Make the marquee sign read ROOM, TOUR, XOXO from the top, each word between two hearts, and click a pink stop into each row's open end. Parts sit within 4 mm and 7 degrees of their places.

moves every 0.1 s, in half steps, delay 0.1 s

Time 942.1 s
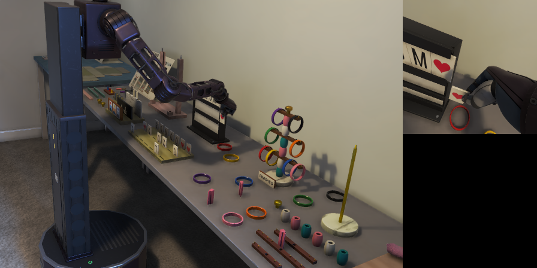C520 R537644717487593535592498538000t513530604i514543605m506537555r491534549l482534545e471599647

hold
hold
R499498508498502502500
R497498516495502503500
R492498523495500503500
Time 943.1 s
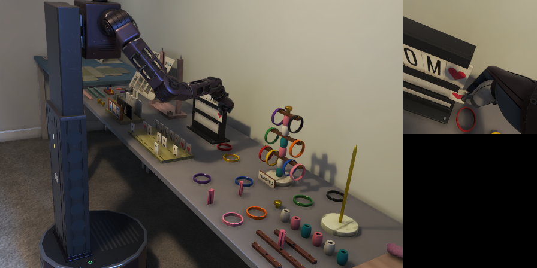C520 R533644723486593533593501538000t513531605i514543605m506537555r491535549l482534544e472600651

hold
R495500507
hold
R498498502
hold
R498500502t501505498i500498499
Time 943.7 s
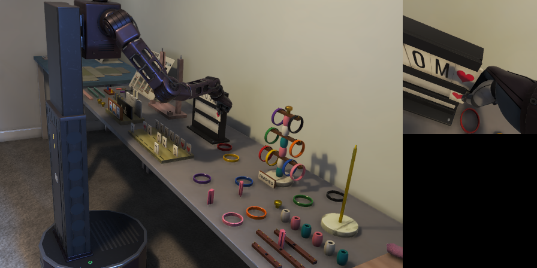C520 R532644726486593533593501538000t513531605i514543605m506537555r491535549l482534544e471601653

Rt500499500i500501500
R497502504t500498500i500502501
Rt500496500i499505501
R498500502t500493499i498513500m500500502r500500502l500500501
R498500498t500493499i498516500m500500504r500499504l500499503
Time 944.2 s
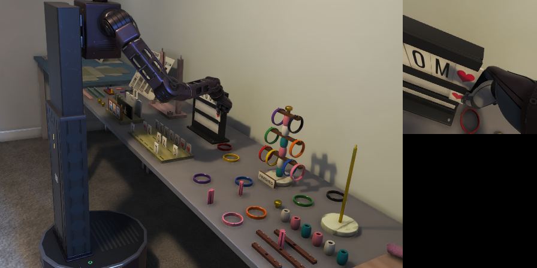C520 R532644726486593533593501538000t513527605i514544606m506537555r491535549l482534544e471601653

R504498489t500498500i498516499m500500505r500500503
R513498474t500502500i500505499m500500504r500500503l500500503
R505498460i500497500
R485500450i501494500m499500502r500500502
R453502447i500496500l501500501
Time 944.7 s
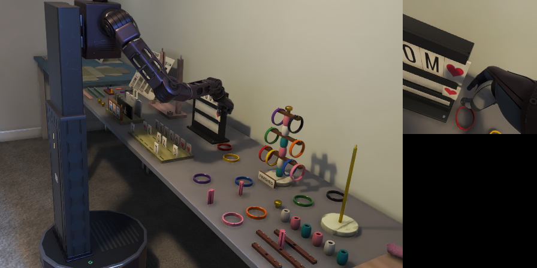C520 R533644720486593533593501538009t513525604i512556605m506537561r492535553l481534548e471600650

R423506443r500500501
R405510444r500500501
R401512443500498500500l500499501
R401514443r500499501e438490416
R401516443500498500500
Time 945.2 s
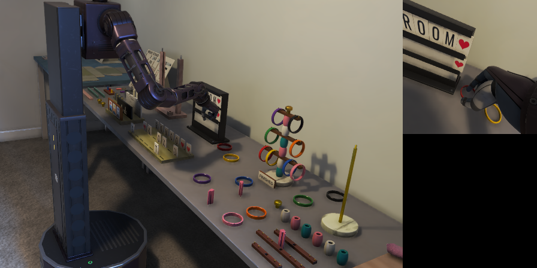C520 R513646705486594533592501538007t513525604i513554605m505537562r492535555l482533549e458602631

R401518443500498500500
R401518443498496500500
R401518443
R403518444
R405518444500498500500
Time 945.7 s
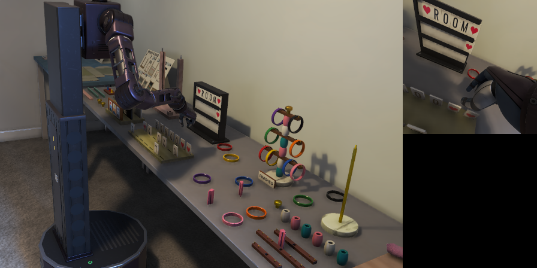C520 R489651690486594532592500540007t513525604i513554605m505537562r492534555l482533550e441597612

R403518444
R406522446500496500500
R413530452
R435534464498498500500
R459536478
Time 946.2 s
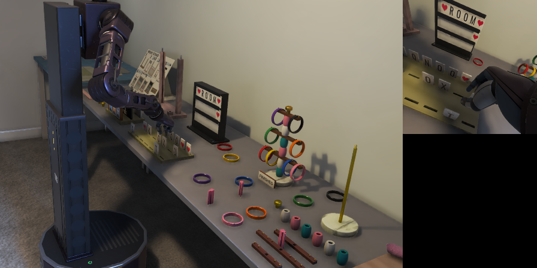C520 R466656677486594532591500542007t513525604i513554605m505537562r492534555l482533550e420589601

R481528491
R494520499
R500510502
hold
hold
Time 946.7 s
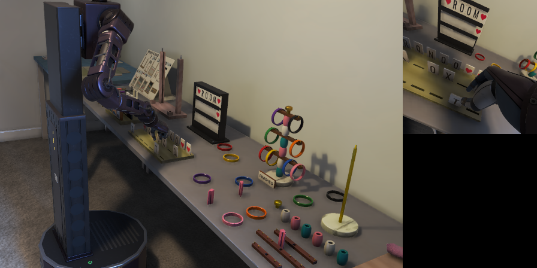C520 R462662674486594531591500542007t513525604i513554605m505537562r492534555l482533550e414589602

hold
hold
R502500502
R504500503
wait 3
R499512504
R499524504
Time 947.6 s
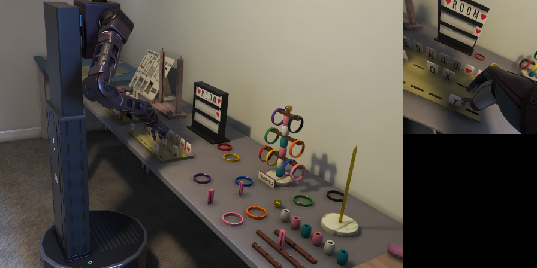C520 R462662675486594531591500542007t513525604i513554605m505537562r492534555l482533550e415589602

R500532502
R502534500
R500534502
R500528502t500504500i501495500
R500518502
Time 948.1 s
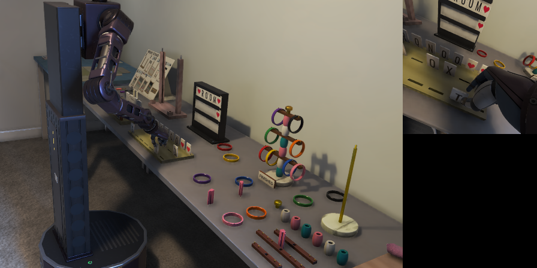C520 R462670675486594531591500542007t513526604i513554605m505537562r492534555l482533550e415593605

R502510502t500504500i501495500
R502504502t500504500i500495500
R500502502t500504500i500495500
Rt500504500i500495500
Rt500504500i501495499
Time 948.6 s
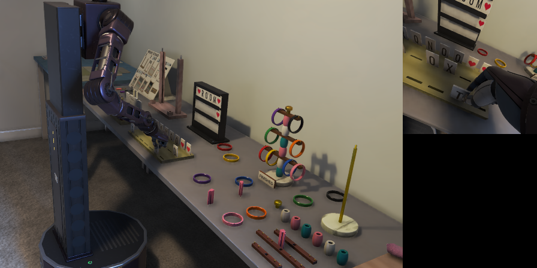C520 R462672675486594531591500542000t513531604i514546606m505537562r492534555l482533550e415594606

Rt500503499
R500490502t500506497i501493497m501500497r500500498l501501498
R500470502
R502448502t501508498i501492498r500500497
R502428502m500500497l500500498
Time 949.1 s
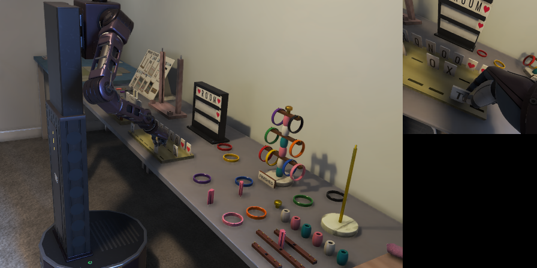C520 R462668675486594531591500542000t512532604i514544605m506537560r492534554l482534548e415593605

R515424509r500500498
R537432521
R567448535502500500500m500500498r500500498l500500498
R591464545502502500500e591516515
R602478551502502500500
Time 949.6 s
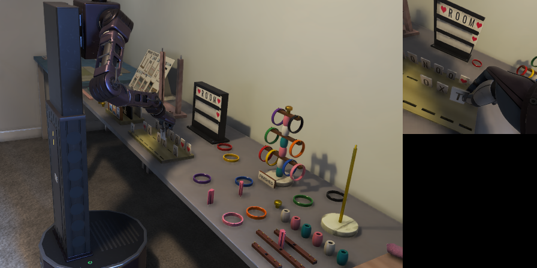C520 R471652679486594532591500542000t512532605i514544606m506537556r492534551l482534546e421588601

R608482554502502500500
R608482554502502500500m500500499r500501499l500501499
R608482554
R608482554502502498500
R606484554502504498500
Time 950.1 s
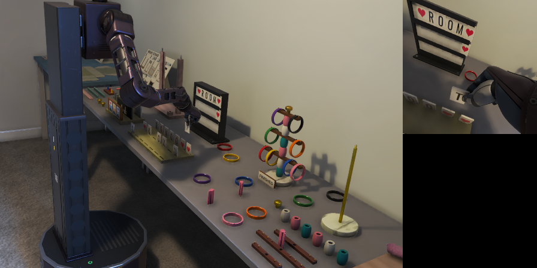C520 R498648692486593533592500540000t512532605i514544606m506537555r492534549l482534544e445594611

R604484556
R605484558
R603486559502502498500
R599490561
R583492556
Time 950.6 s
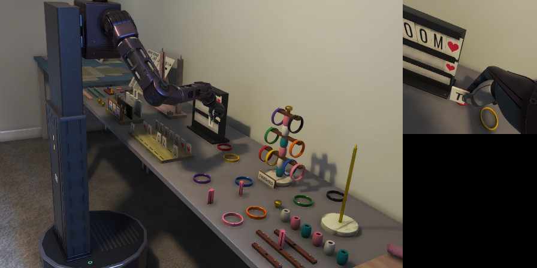C520 R525644707486593535592499538000t512532605i514544606m506537555r492534549l482534544e463598630

R563496546
R539498530
R521498516
R509498508
hold
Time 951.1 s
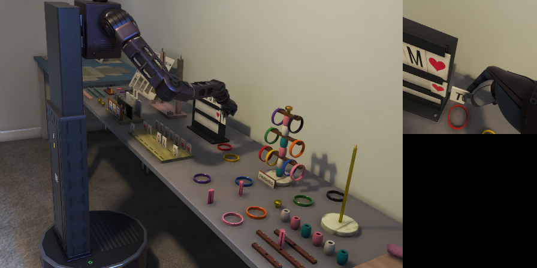C520 R538644715487593535592498538000t512532605i514544606m506537555r492534549l482534544e473597644

hold
Rt502509497i501494498r500501499
hold
hold
hold
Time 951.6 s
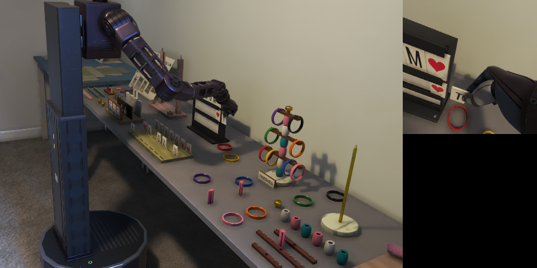C520 R538644715487593535592498538000t513532605i514544606m506537555r492535548l482535544e473597645

hold
R496498499
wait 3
R495498507499500506500
R493498515498500512500
R487498524
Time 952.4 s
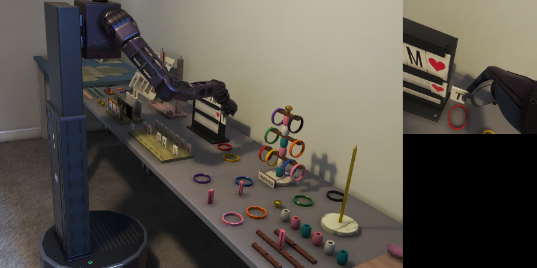C520 R537644715486593535592500538000t513532605i514543606m506537555r492535548l482535544e473597645

R484498530
R480498531
R480498531
R480500529
R483502527
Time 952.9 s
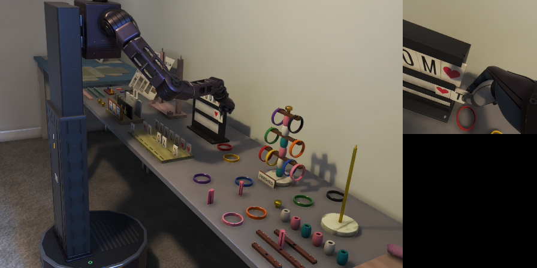C520 R534643722482592535592503538000t513532605i514543606m506537555r492535548l482535544e473598649

R489500516
hold
hold
hold
R498500502t501505498i500497499
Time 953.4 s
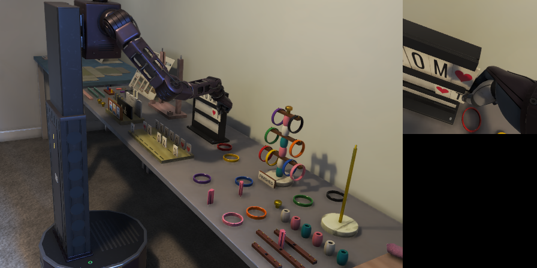C520 R532644725482592535592503538000t513532605i514543606m506537555r492535548l482535544e473599651

R497502504t499500500i500501500
Rt500498500i500502501
Rt500496500i499505501
R498500500t500492499i498512500m500500502r500500502l500500501
R501500494i498514500m500500504r500500503l500500502
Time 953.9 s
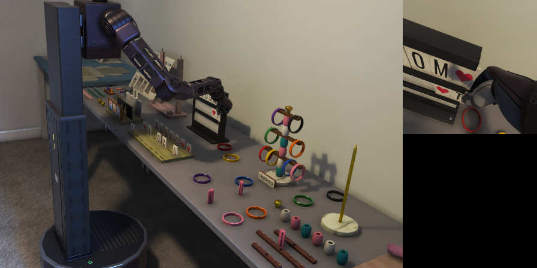C520 R532644726482592535592503538000t513528605i514546606m506537555r492535548l482535544e473599652

R509498481t500498500i499509499m500500505l500500503
R512498468i500501499m500500504r500500503l501499504
R494498454t500502500m500499503l501498503
R467502447i500497500m500500502l500499502
R432504449r500500502l500500501
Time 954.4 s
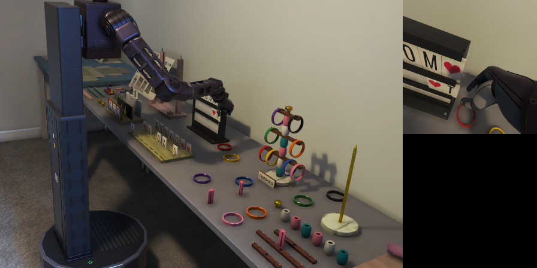C520 R532644718482592535592503538008t512525604i513555605m506536561r492535553l482533549e472598647

R406508458l500500501
R392514470498498500500
R386518481498498498500r500499501
R384518489498498498500
R383520495498498498500e432514461
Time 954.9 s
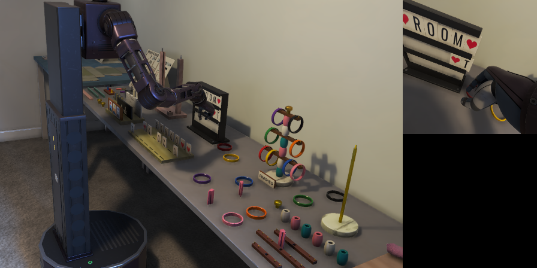C520 R508647709484593534592502539007t512525604i513553605m506537562r492535555l482533550e459602630

R385520497498496498500e430514469
R385520497498496498500e423516476
R385520497e416516481
R387522498498498498500
R393530497
